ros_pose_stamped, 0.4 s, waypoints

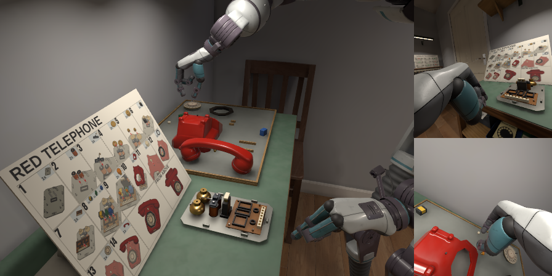R 623 -505 159, 6 0 -100, 78 -63 5, 10, tips 21 36 153, 23 79 155, 8 54 93. L 578 148 45, 61 -37 -70, -79 -24 -57, 0, tips 29 -54 100, 26 -59 153, 8 -54 93. Base. Camera 924 523 503, -31 -84 -44, -94 34 1
right_pose: {position: {x: 0.6228, y: -0.5055, z: 0.1594}, orientation: {x: 0.901, y: 0.432, z: 0.028, w: 0.015}}
right_gripper: {position: 0.0100}
right_thumb: {thumb_x: 0.0210, thumb_y: 0.0364, thumb_z: 0.1530}
right_index: {index_x: 0.0233, index_y: 0.0791, index_z: 0.1546}
right_middle: {middle_x: 0.0083, middle_y: 0.0545, middle_z: 0.0931}
left_pose: {position: {x: 0.5784, y: 0.1480, z: 0.0452}, orientation: {x: -0.690, y: 0.611, z: -0.381, w: 0.072}}
left_gripper: {position: 0.0000}
left_thumb: {thumb_x: 0.0295, thumb_y: -0.0535, thumb_z: 0.1001}
left_index: {index_x: 0.0260, index_y: -0.0590, index_z: 0.1533}
left_middle: {middle_x: 0.0084, middle_y: -0.0540, middle_z: 0.0933}
base: {forward: 0.0000, left: 0.0000, turn_left: 0.000}

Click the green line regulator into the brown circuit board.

right_pose: {position: {x: 0.6212, y: -0.5787, z: 0.1454}, orientation: {x: 0.981, y: 0.189, z: 0.008, w: 0.033}}
right_gripper: {position: 0.0102}
right_thumb: {thumb_x: 0.0210, thumb_y: 0.0363, thumb_z: 0.1530}
right_index: {index_x: 0.0231, index_y: 0.0795, index_z: 0.1547}
right_middle: {middle_x: 0.0082, middle_y: 0.0544, middle_z: 0.0931}
left_pose: {position: {x: 0.5784, y: 0.1484, z: 0.0442}, orientation: {x: -0.690, y: 0.612, z: -0.380, w: 0.073}}
left_thumb: {thumb_x: 0.0296, thumb_y: -0.0551, thumb_z: 0.1001}
left_index: {index_x: 0.0255, index_y: -0.0608, index_z: 0.1542}
left_middle: {middle_x: 0.0083, middle_y: -0.0540, middle_z: 0.0932}
base: {forward: 0.0000, left: 0.0003, turn_left: 0.000}
